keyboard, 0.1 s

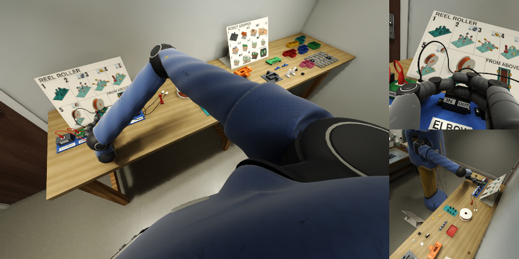R -549 641 510, -54 8 83, 82 -18 55, 0, tips 0 -12 159, 15 5 159, -15 12 162. Base. Camera 1559, 0 82 57, 100 0 0

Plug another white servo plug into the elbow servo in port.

> d1
